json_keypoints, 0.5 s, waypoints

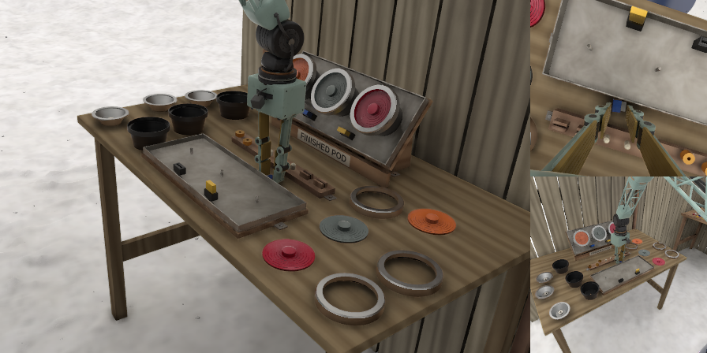R 903 -129 25, 0 0 -100, -17 99 0, 37. Base. Camera 106 -1147 679, 54 70 -46, 81 -59 5
{"arm": {"points": [903.1, -128.8, 145.4, 907.3, -156.9, 25.4, 897.8, -101.1, 25.3]}, "base": [0.0, 0.0, 0.000]}

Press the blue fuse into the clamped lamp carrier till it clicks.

{"arm": {"points": [903.1, -128.8, 145.9, 904.3, -138.9, 25.9, 900.9, -119.2, 25.9]}, "base": [-0.1, 0.0, 0.000]}
